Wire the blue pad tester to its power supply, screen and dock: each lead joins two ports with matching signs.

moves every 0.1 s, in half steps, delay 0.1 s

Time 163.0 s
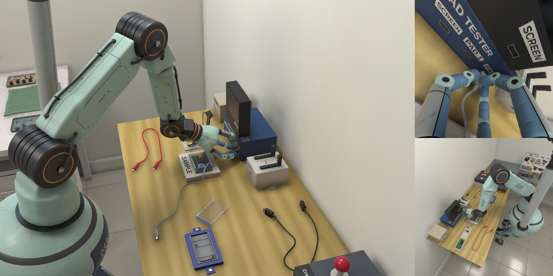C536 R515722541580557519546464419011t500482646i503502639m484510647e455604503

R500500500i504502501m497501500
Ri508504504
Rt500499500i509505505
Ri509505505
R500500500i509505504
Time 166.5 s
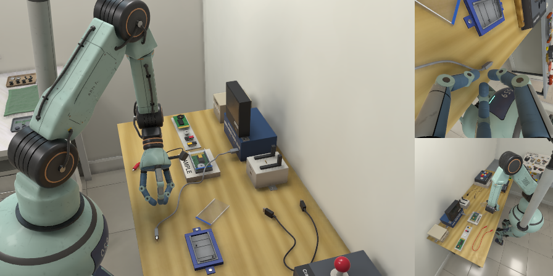C536 R456717468505568427428451450017t500483647i514508646m486508646e449591494

R488520484499512503500
R496506495
hold
hold
R514508482500498513500t500504500i496498500m504498500
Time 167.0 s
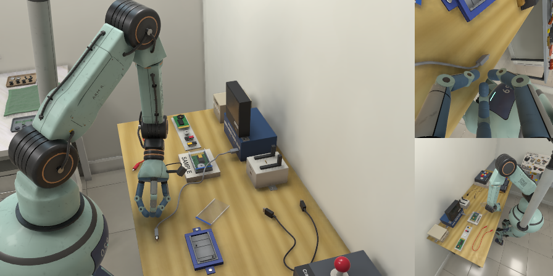C536 R454721464498567426425450456017t500483647i514508646m486508646e452593494

R527516463497498528500t500504498i496498498m504498498
R532518454496498533500t500504500i497498500m503498500
R528516460496498533500t500503499i496498498m504498498
R516514477497498521500t500501501i500500501m500500501
R506512493t500503498i496498498m504498498
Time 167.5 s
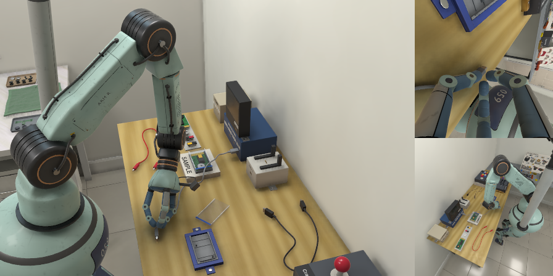C536 R459724455482563424441432457007t500488646i510506645m490506645e463600488

R500510500t500499500i502501501m498501501
R498512501t500499501i501501501m499501501
R500508500
Rm496498503
Rm495498503
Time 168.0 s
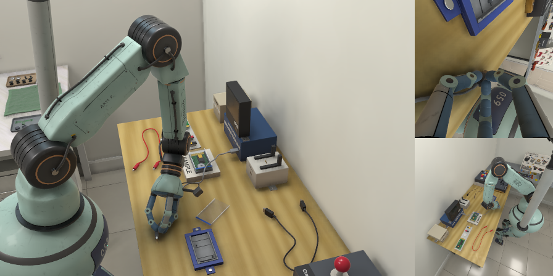C536 R460726455482562424442431457008t500488647i511506646m493509645e464602489

hold
Rm494497502
R500502500501500497500
R495504498503500488500m493496502
R488504497503500479500m492495502
R485504496504500480500
R487506495502500486500m489496503
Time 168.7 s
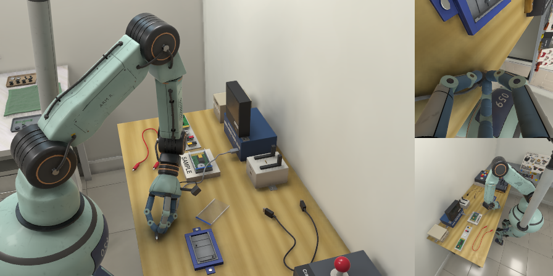C536 R458727455489564424436437456007t500488647i511506646m496509645e462600490

R492506497m487496504
R495506498t500498500i501501500m483498505
R495508498503500492500m482498506
R496510497505500482500t500495500i503502500m479499506
R498512496504500476500t500497500m480493504
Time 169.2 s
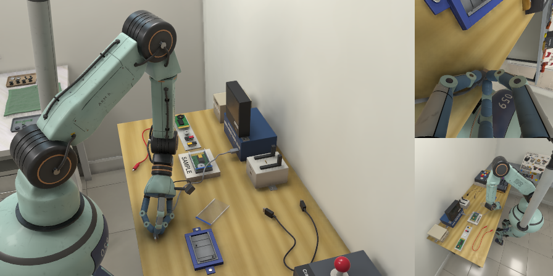C536 R456727454494566425431443455014t500486647i512507646m487512648e461599491

R497508499504500476500t500495500i504502500m488495500
R497506499504500480500m491495500
R499506498504500485500t500494501m491494500
R502508499503500483500m491494500
R499510498502500481500t500495501m492493500
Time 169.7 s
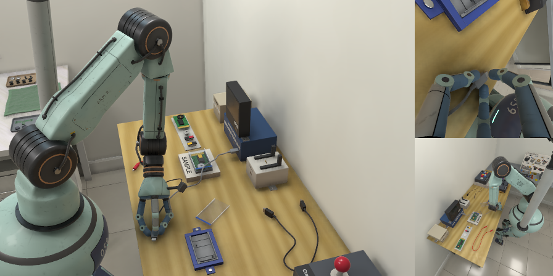C536 R456728454505568427422457454022t500483645i516509646m481511647e458598494

R497510499502500486500t500496501i499499499m495495500
R497508499t500502500i494497498m504495499
Rt500506498i490494495m509493496
Rt500508497i489493494m511492495
hold
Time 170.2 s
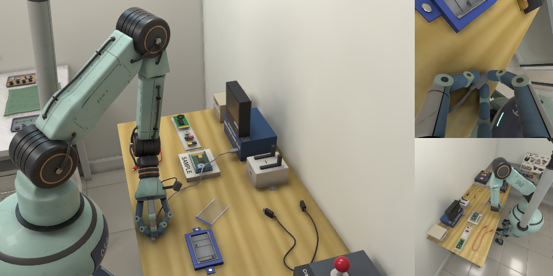C536 R456728454511568428419464454013t500485644i509505643m486510645e457599495

Ri496498498
Rm507491496
R499500498
R502496499
R504492500
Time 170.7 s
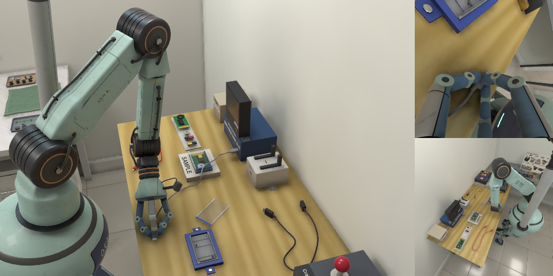C536 R456728454511568428419464454008t500486644i504502640m487511645e457599495

R505480502t500503499i504502502m502493497
R505470502t500502500i505503503m500493499
R504478500t500501500i505503503m499494499
R502492499i504502502m500495499
Rm501497499
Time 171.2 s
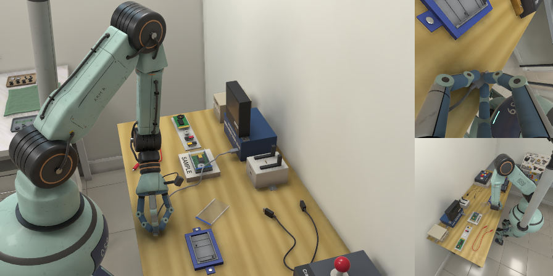C536 R457724454511568428419464454013t500484646i508505643m485509646e455594492

Rt500504499i501500501m503497499
R501496502
R501480506
R501460517500498500500i499500500m504496498
R508442536500486500500
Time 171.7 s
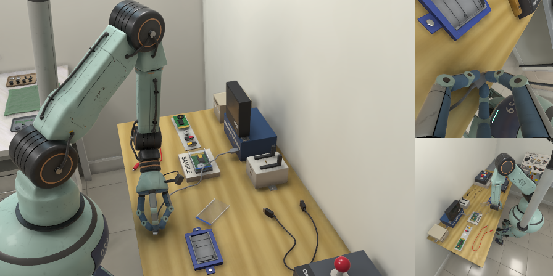C536 R457721455511568428419464454014t500484646i510505644m484509646e452590490

R517432556501472502500
R528440569499456503500t500504498i498499499m505495497
R535454576498446501500t500505498i497498499m506494497
R541462583500440500500t500506497i496498498m507494496
R540464581501440502500t500507497i496498498m508493496
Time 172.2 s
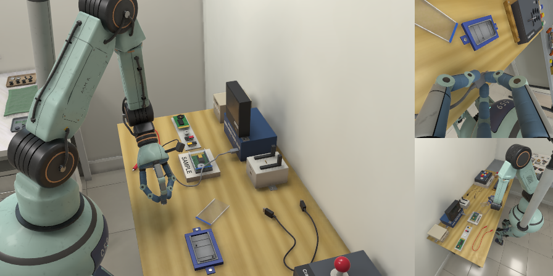C536 R465705472535569436441463428012t500485646i507504643m485509646e437578488

R541464578501440502500t500508496i496498497m509492495
R544466576500440500500i496498498m509491495
R552476569502440499500
R562492557502440499500t500508497m508490495
R578512543500438500500
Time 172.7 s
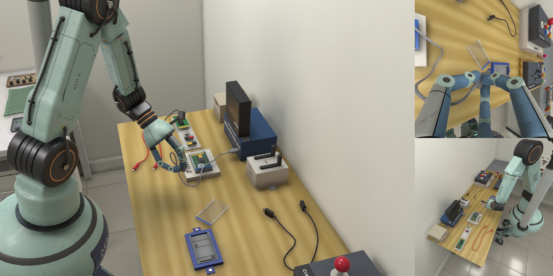C536 R478697494563569465489463408007t500485645i503502641m487510646e432573483

R588526532501440502500
R591532526503440501500
R592534523503438501500
R592534523501438502500t500508496i501500500m508489494
R590538522501442502500
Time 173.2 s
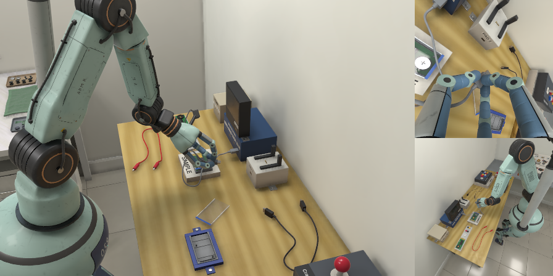C536 R502704504571570504541463416007t500486646i502502641m487510646e446578477

R582552519503450501500
R569564514503460501500
R545564508501476502500i499500500m507488495
R522556501
R506534499
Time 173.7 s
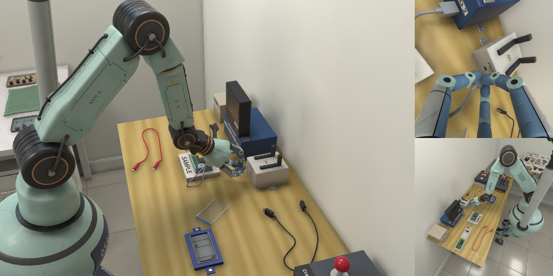C536 R519719509564571528568464436007t500486646i503502641m487510646e463591476

Rt500505498i503502502m504491497
Rt500503498i506503503m501494498
hold
hold
R505502502497508495500t500503499m503494498
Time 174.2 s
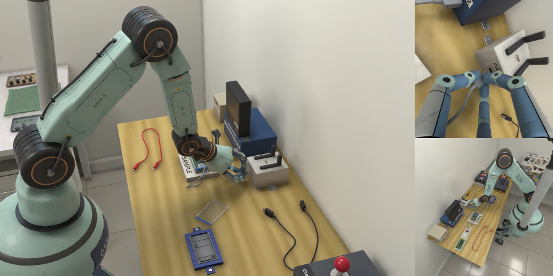C536 R519721509564571528568465435012t500485646i507504643m484509646e464592476

R508504503496514491500
R506504504495510494500
hold
hold
Rm505496497
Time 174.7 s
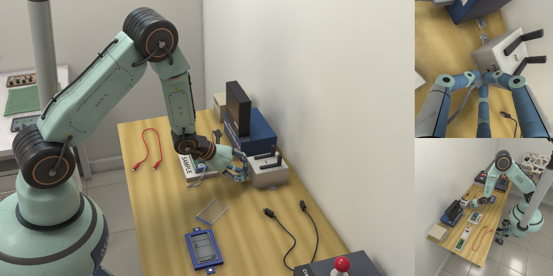C536 R521722510569569522562460432013t500484646i508505644m484509646e463594480

hold
R501498502496498502500
R504494503495496503500
hold
R504500498497500499500
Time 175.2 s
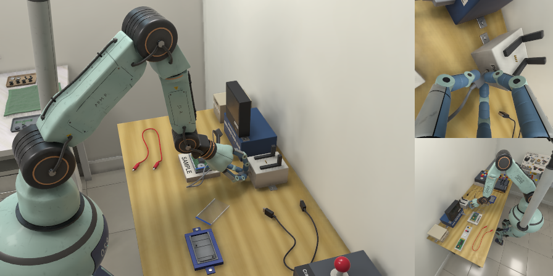C536 R521721510568570522563459434012t500484646i508505644m485509646e463593479

R504502500
R504502500
hold
Rt500505498
Rt500506497i499499499m505495497
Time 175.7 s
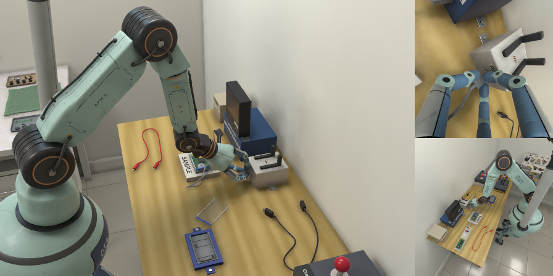C536 R522721510568570521563458435012t500484646i508505644m485509646e463594479

Rt500507497i497499499m506494497
Rt500508497i496498498m508493496
R501502502t500509496i495497497m509492495
R501504502m510492495
hold
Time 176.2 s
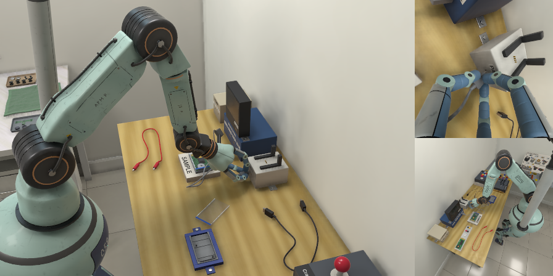C536 R522722510568570521563458435008t500485646i504502641m486510646e463594480

R503502501m509491495
hold
R505502502
hold
hold
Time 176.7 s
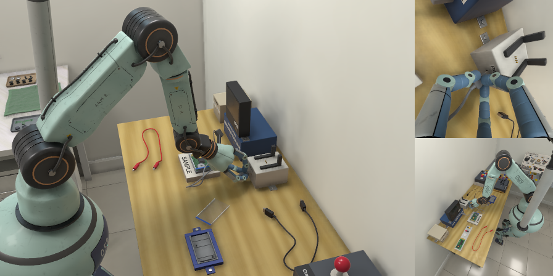C536 R522722510568570521563458435007t500485646i502501640m486509646e463594480

hold
R503500501
R501502502
hold
hold
R503500501t500507497i502501501m507491496
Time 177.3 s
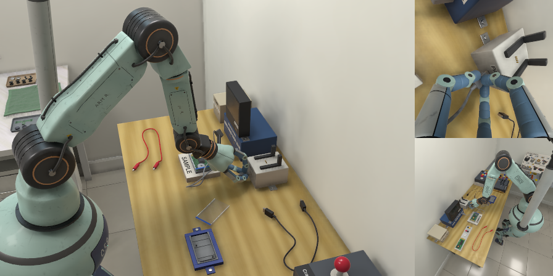C536 R522722510568570521563458435007t500486646i502501640m486510646e463594480

R505500502t500508496i501500500m508491495
R505500502i499500500m509490495
R505500502i499500500
hold
hold
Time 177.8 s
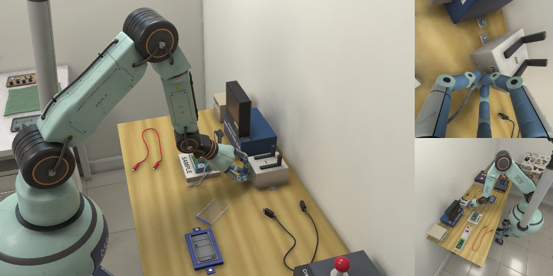C536 R522722510568570521563458435007t500486645i502502641m485510646e464594480

R504500503501500497500t500509496i499499499m511490493
R506502504503500492500i498498499m512489493
R509504505504500489500t500510495i498498498
R511504504504500489500
R510504502502500490500
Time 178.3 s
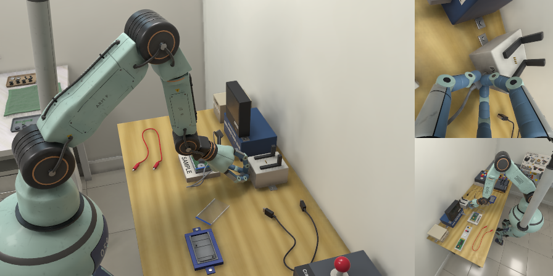C536 R523723510572566522561456434006t500486645i501501640m485509646e465597481

R512502501502500490500
R512500503503498488500i499500500m513490493
R511500506503498488500
R511500506503500488500
R513502505503500488500
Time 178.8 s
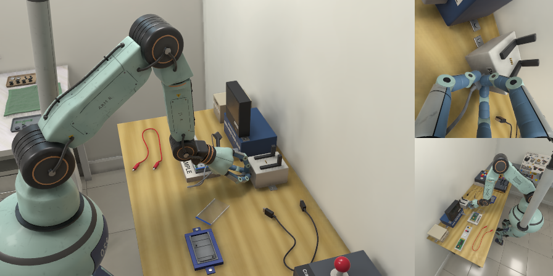C536 R524722511577559524557452433006t500486645i501501639m485509646e467600483

hold
R511502504
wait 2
R505502502
R500502500
R500502500
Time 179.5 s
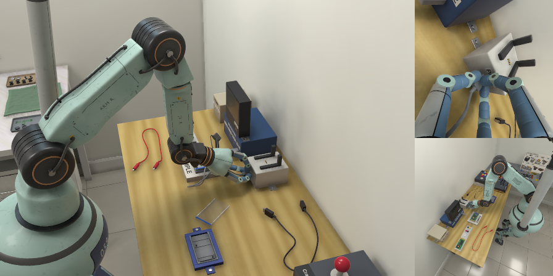C536 R524722511579556524555451432006t500486645i501501640m485510646e467601484

R500502500t500507497m510492495
Rt500502499m503497499
Rt500499500i501500500m499500500
Rt500497500i503502500m497501500
Rt500495500i505503501m496502500
hold
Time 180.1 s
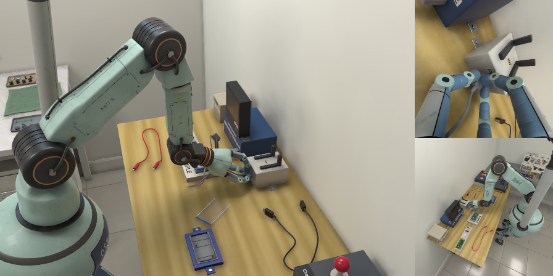C536 R524723511580555524555451433012t500483645i503502640m483511646e467602484

R501500502t500498500i506503502
Rt500498501i509505504m500499500
Rt500498501i510506504m500499500
Ri511506505
R500498500i511506505
